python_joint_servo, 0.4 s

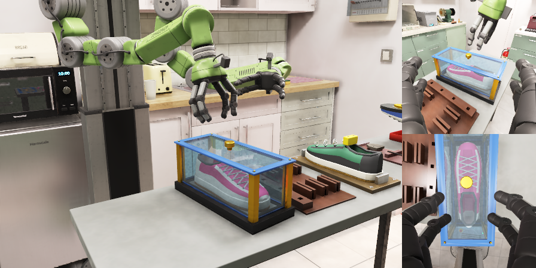R joints -30 19 58 35 34 -118 150, 611 79 238, 30 5 -95, 15 -99 -1, 69, tips 19 -42 146, 18 44 147, -18 37 147, -18 -36 147. L joints 49 -10 49 64 132 -132 58, 498 305 271, 58 -80 -16, -81 -59 0, 126, tips 18 74 147, 18 -74 146, -18 -74 146, -18 74 146. Torso joints 821. Base. Camera 1422 -412 448, -85 46 -27, 48 88 -2
right.servo_j([-0.523, 0.338, 1.010, 0.614, 0.588, -2.057, 2.615])
right.gripper.move(0.069)
right.move_thumb(0.019, -0.042, 0.146)
right.move_index(0.018, 0.044, 0.147)
right.move_middle(-0.018, 0.037, 0.147)
right.move_ring(-0.018, -0.036, 0.147)
left.servo_j([0.850, -0.181, 0.856, 1.109, 2.301, -2.296, 1.019])
left.gripper.move(0.126)
left.move_thumb(0.018, 0.074, 0.147)
left.move_index(0.018, -0.074, 0.146)
left.move_middle(-0.018, -0.074, 0.146)
left.move_ring(-0.018, 0.074, 0.146)
torso.move(0.821)
base.move(0.000, 0.000, 0.000)

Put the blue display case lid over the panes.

right.servo_j([-0.579, -0.060, 1.251, 0.979, 0.446, -2.017, 2.602])
right.gripper.move(0.093)
right.move_thumb(0.019, -0.054, 0.147)
right.move_index(0.018, 0.056, 0.147)
right.move_middle(-0.018, 0.053, 0.147)
right.move_ring(-0.018, -0.053, 0.147)
left.servo_j([0.848, -0.177, 0.853, 1.106, 2.296, -2.292, 1.015])
